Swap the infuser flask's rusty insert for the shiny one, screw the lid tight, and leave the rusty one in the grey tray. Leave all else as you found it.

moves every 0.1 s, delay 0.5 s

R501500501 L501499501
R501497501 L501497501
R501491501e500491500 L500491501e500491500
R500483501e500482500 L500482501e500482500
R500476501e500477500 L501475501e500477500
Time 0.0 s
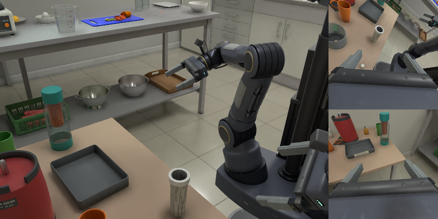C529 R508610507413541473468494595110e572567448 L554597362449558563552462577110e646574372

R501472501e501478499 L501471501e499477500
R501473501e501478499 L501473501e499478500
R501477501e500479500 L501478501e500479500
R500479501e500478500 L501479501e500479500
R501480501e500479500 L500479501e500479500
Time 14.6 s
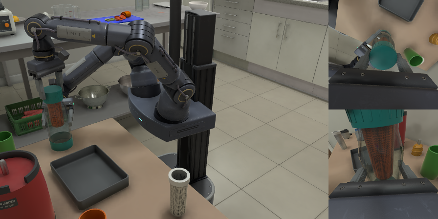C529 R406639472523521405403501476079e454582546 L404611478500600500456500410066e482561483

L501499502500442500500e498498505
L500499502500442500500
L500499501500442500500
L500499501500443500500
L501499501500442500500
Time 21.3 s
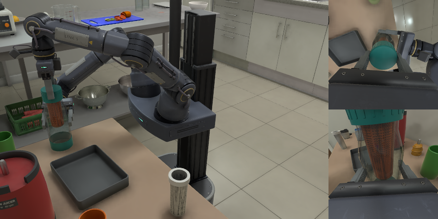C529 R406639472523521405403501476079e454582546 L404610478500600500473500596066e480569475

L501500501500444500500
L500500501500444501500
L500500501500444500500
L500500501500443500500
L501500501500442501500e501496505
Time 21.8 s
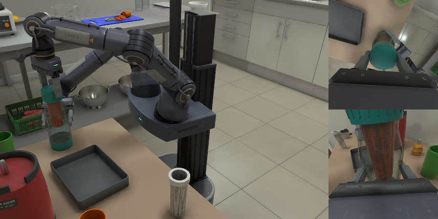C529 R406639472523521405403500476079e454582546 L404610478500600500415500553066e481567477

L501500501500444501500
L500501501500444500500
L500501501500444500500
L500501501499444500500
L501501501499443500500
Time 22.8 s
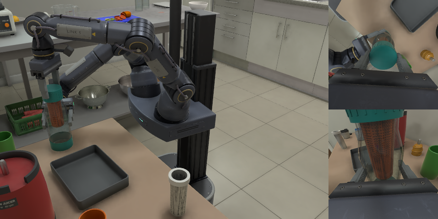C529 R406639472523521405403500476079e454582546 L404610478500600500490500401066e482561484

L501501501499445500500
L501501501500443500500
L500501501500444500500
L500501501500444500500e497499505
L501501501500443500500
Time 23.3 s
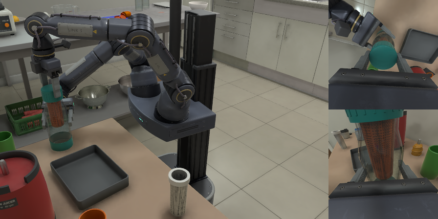C529 R406639472523521405403500476079e454582546 L404610478500600500580500440066e482558488

L501501502500446500500
L501501502500451499500
L501501502500462499500
L501501501500472500500
L501501501500485500500
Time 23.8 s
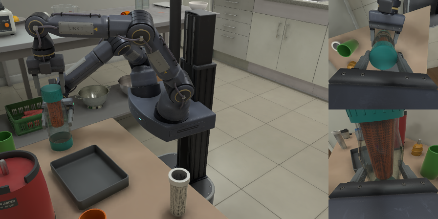C529 R406639472523521405403500476079e454582546 L404610478499600500593500537066e482556492

hold
hold
L501493502
L501485502
L501476501
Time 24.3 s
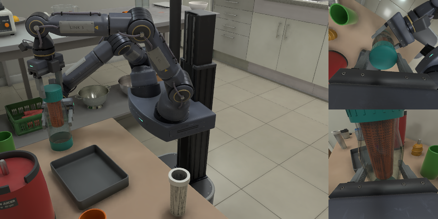C529 R406639472523521405403500476079e454582546 L404610478499600500546500589066e481554496

L502473502
L511476503
L523482504499502500500
L538490504500503500500
L547499506500504500500
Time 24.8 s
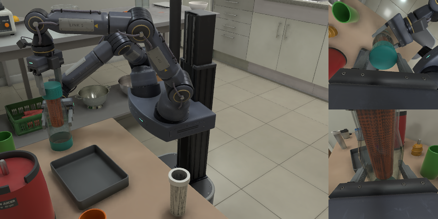C529 R406639472523521405403500476079e454582546 L404606478500600500545500589066e481554496

L546513508500505500500
L540527509500506499500
L530539509500506499500
L522546508500506500500
L516551508500506500500
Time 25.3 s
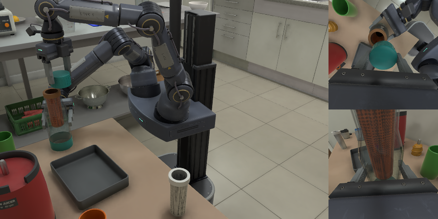C529 R406639472523521405403500476079e454582546 L416597479500600500548500588066e489550497

L513551508500506500500
L512551509500506500500
L511550508500506500500
L512552507500505500500e491504491
L512551506500505500500
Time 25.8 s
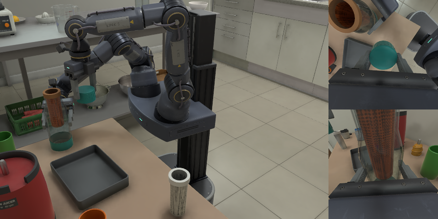C529 R406639472523521405403500476079e454582546 L433615483500600500557500582066e509545498

L509543505500504500500
L505535504500503500500
L503524502
L502517501
L500512501
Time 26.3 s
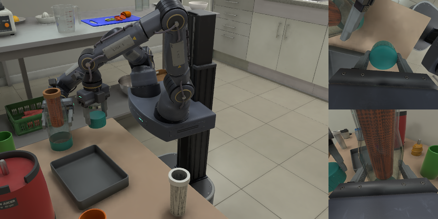C529 R406639472523521405403500476079e454582546 L439643487500600500565500576066e507546496

L500509501
L500505501
hold
hold
L501502501500500500517
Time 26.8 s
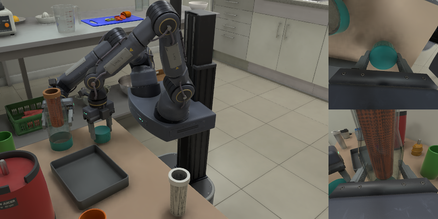C529 R406639472523521405403500476079e454582545 L441659488500600500568500574066e500549493

hold
hold
hold
L501497501
L500490501
L499482501
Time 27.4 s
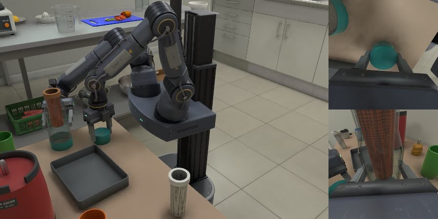C529 R406639472523521405403500476078e454582545 L440660488499600500568501574066e499549492

L497468500500498502500
L494456498501495504500
L487449494502492506500
L481449490503489508500
L478451487503487509500
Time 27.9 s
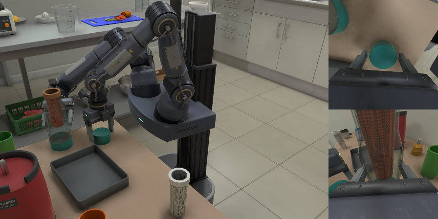C529 R406639472523521405403500476078e454582545 L440659487500600500568500574083e499549493

L477450485504486510500
L476451486505486510500
L474452487505486510500
L471454491505487510500
L466455495506488509500
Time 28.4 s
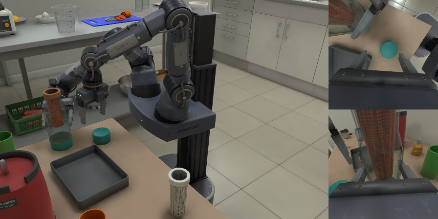C529 R406639472523521405403500476078e454582545 L434635484489599503557504582083e510546496

L462462500505489508500
L461470505504491507500
L469480507503494505500
L479488507502496503500
L490495504501498502500
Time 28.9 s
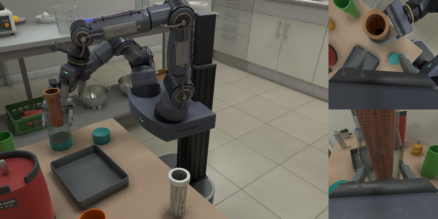C529 R406639472523521405403500476078e454582545 L420610477471595507534504594083e512545497

hold
L501499501
hold
L501500501
L500507501
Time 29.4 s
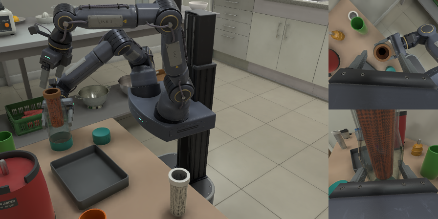C529 R406639472523521405403500476078e454582546 L404598479461592508521500598083e503547496

L500514501
L500519501
L501520501
L501518501
L501512501
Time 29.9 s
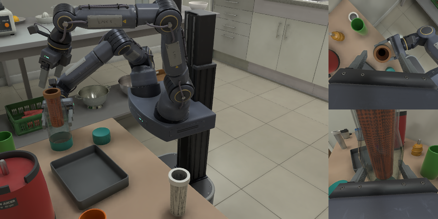C529 R406639472523521405403500476078e454582545 L404599479461592509521500598083e502547496

L500506502
hold
hold
L501499501500500500493
hold
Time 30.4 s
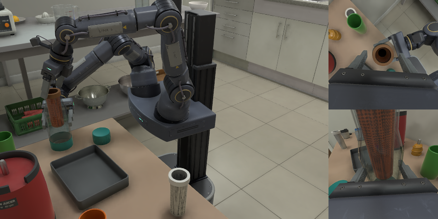C529 R406639472523521405403500476078e454582545 L404609478461592509521500598083e502547495

hold
hold
L500499502500500500493
hold
L500499502499500500493
L501499501
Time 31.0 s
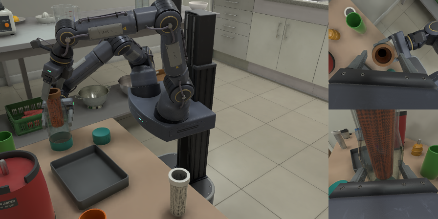C529 R406639472523521405403500476078e454582545 L404610478461592509521500598082e502547495

L501499501500500500493
hold
L500499501500500500493
hold
hold
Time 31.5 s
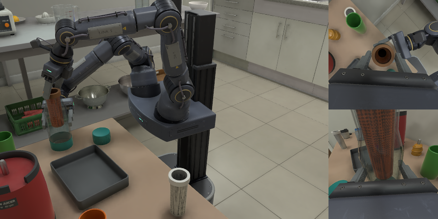C529 R406639472523521405403500476078e454582545 L404610478461592508521500598062e502547495

hold
L501491502
L501481502
L500468502
L500459501
L500455501
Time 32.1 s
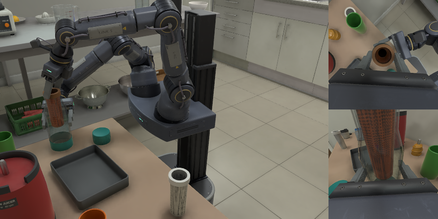C529 R406639472523521405403500476078e454582545 L404610478461592508521500598056e502547495

L500455502
L500456502
L501460501
L504467497500499500500
L509477490500498500500
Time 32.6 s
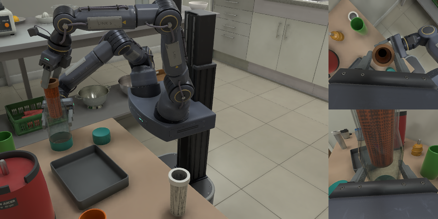C529 R406639472523521405403500476078e454582545 L404598478461592508521500598056e502547496

L519489478500496500500
L528497466500493500500
L533509461500491500500
L533520460499489499500
L529530465499489499500
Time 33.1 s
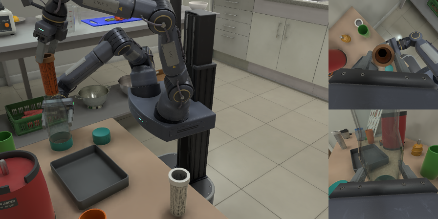C529 R406639472523521405403500476078e454582545 L404576478461592508521500598056e498547497

L525537469500489499500
L524542471500488500500
L523542473499488500500
L524543472499488500500
L523541472500489500500
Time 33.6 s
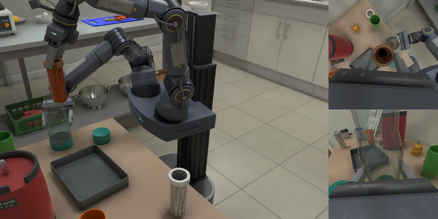C529 R406639472523521405403500476078e454582545 L418578460461592503508500600056e507546495

L523539472500491501500
L523538473500492501500
L517527481499494500500
L511519488499496500500
L505508496
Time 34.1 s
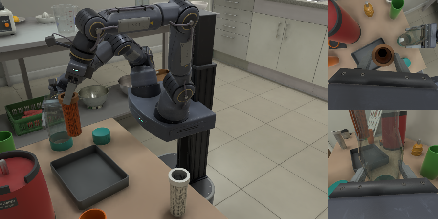C529 R406639472523521405403500476078e454582546 L430600444461592494486500599056e516546496

hold
hold
hold
hold
hold
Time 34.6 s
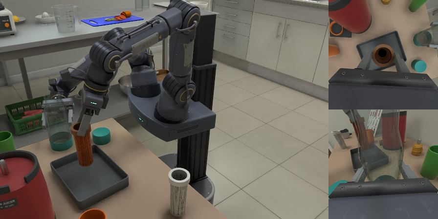C529 R406639472523521405403500476078e454582546 L440617432461592489474500597056e516546494

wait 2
L500505501
L500512501e499503494
L500521501
L500526501
L500523502
L500515501
L501510501
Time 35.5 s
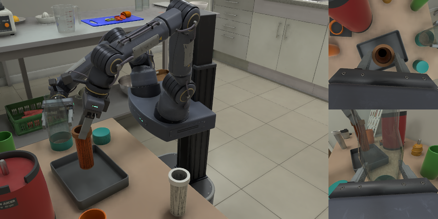C529 R406639472523521405403500476078e454582545 L440620432461592489474500596056e516547493

L500508501
hold
hold
L501500501
hold
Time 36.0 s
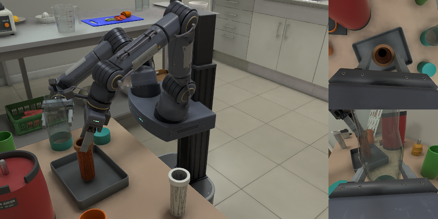C529 R406639472523521405403500476078e454582546 L440630431461592489474500596056e514548490

L501500501500500500527
hold
hold
hold
hold
hold
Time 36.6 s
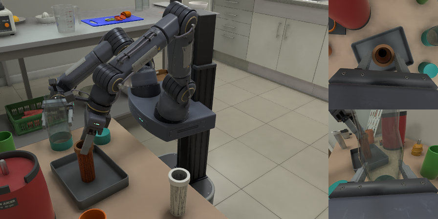C529 R406639472523521405403500476078e454582546 L440632431461591489474500596056e514548490

L500497502
L500492502
L500485501
L502479500500499499500
L506477499500497499500
L518480494500495499500
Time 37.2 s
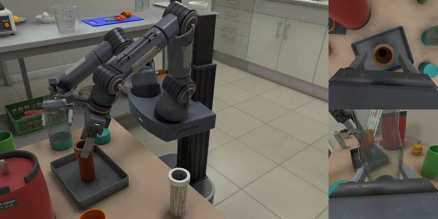C529 R406639472523521405403500476078e454582546 L440632431461592489474500596083e514548490

L531484488501492499500
L542489483501488499500
L547493481501485499500
L549496481501483498500
L549498480501482498497
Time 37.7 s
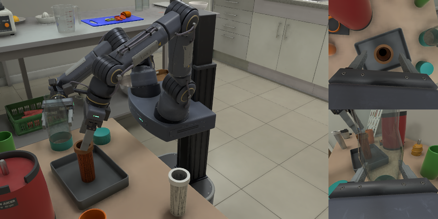C529 R406639472523521405403500476078e454582546 L441625431462592488472501596083e515547492

L548499479501482498500
L546500480500482499500
L546500480500482499500
L548500480500482499500
L548500479499482500500
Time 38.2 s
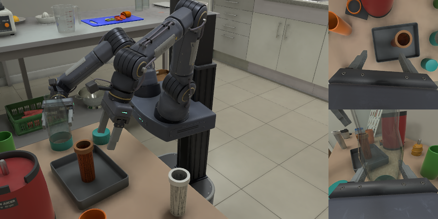C529 R406639472523521405403500476078e454582546 L462620422467593482451500587083e523546496

L549500479499482500500
L547500480499485500500
L544500482499488500500
L533499487498492500500
L520499492499495500500
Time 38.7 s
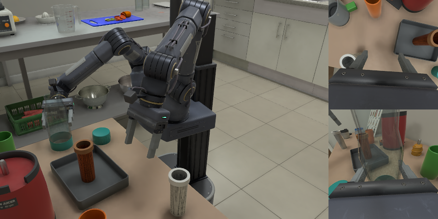C529 R406639472523521405403500476078e454582546 L486620411476594474426500567080e526545498

L509499497
hold
hold
hold
L500507501
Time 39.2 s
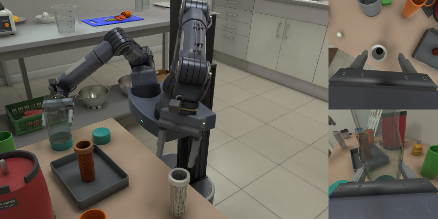C529 R406639472523521405403500476078e454582546 L509621401483593468411500546080e525546496

L500515501
L500521501
L500522501
L500520501
L501514502499499501500
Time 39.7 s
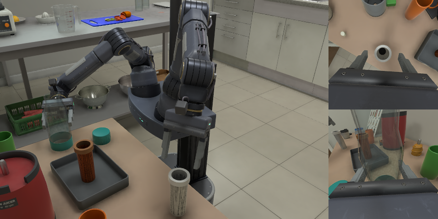C529 R406639472523521405403500476078e454582546 L512621399484593467410500545080e525546495

L501507502
L501501502500500500500
hold
L500498501500500500493
hold
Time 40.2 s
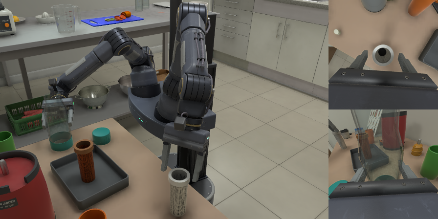C529 R406639472523521405403500476078e454582546 L511632399484593467410500545080e523548492

hold
L500499501
hold
L500499501500500500493
hold
L501499501500500500493
hold
